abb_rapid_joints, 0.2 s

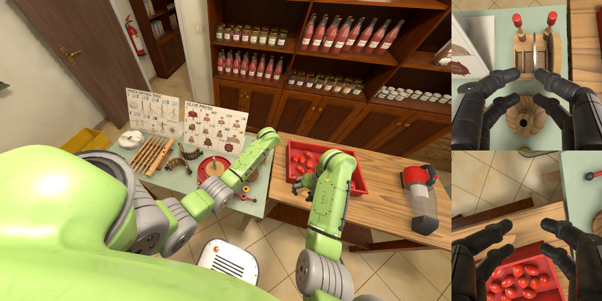R joints 0 -28 80 59 124 143 44, 460 -199 209, 1 0 -100, 17 99 0, 34, tips 18 -25 147, 18 25 147, -18 25 147, -18 -25 147. L joints -21 12 37 52 13 -94 141, 658 47 168, 45 11 -89, 6 -99 -9, 16, tips 18 16 147, 18 -16 147, -18 -16 146, -18 16 147. Torso joints 824. Base. Head 22 54. Camera 103 27 861, 55 23 -81, 38 -93 0
T_ROB_R: MoveAbsJ [0.1,-27.8,80.0,58.6,123.9,142.7,43.7], vmax, fine, tool0;
T_ROB_R: g_MoveTo 33.6;
T_ROB_R: Set_thumb [18.4,-24.5,146.5];
T_ROB_R: Set_index [18.4,25.1,146.5];
T_ROB_R: Set_middle [-18.4,25.1,146.5];
T_ROB_R: Set_ring [-18.4,-25.1,146.5];
T_ROB_L: MoveAbsJ [-21.0,12.5,37.4,52.0,12.7,-94.2,141.2], vmax, fine, tool0;
T_ROB_L: g_MoveTo 16.5;
T_ROB_L: Set_thumb [18.5,16.3,146.9];
T_ROB_L: Set_index [18.4,-16.2,146.7];
T_ROB_L: Set_middle [-18.4,-16.2,146.4];
T_ROB_L: Set_ring [-18.4,16.3,146.8];
Set_torso [823.7];
Set_base [0.0,0.0,0.0];
Set_head [22.3,53.5];

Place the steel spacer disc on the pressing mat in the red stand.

T_ROB_R: MoveAbsJ [0.2,-28.1,80.2,58.7,123.9,142.8,43.6], vmax, fine, tool0;
T_ROB_R: g_MoveTo 34.1;
T_ROB_R: Set_thumb [18.4,-24.7,146.6];
T_ROB_R: Set_index [18.4,25.5,146.9];
T_ROB_R: Set_middle [-18.4,25.5,146.9];
T_ROB_R: Set_ring [-18.4,-25.5,146.9];
T_ROB_L: MoveAbsJ [-19.4,17.9,34.5,47.1,16.0,-91.1,141.5], vmax, fine, tool0;
T_ROB_L: g_MoveTo 16.7;
T_ROB_L: Set_index [18.4,-16.4,146.8];
T_ROB_L: Set_middle [-18.4,-16.8,147.1];
T_ROB_L: Set_ring [-18.4,16.2,147.0];
